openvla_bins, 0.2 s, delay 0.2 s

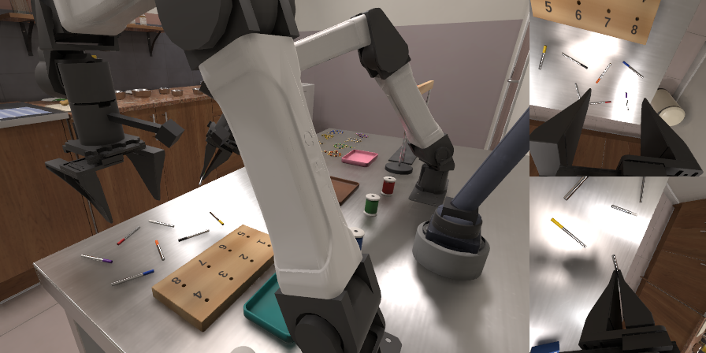R -130 -5 620, -54 79 29, -84 -47 -27, 4. L -193 40 424, 1 91 40, -56 34 -75, 75. Camera 310, 0 -92 -38

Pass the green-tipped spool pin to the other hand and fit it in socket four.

137 126 121 134 100 135 0 128 128 128 128 128 128 255
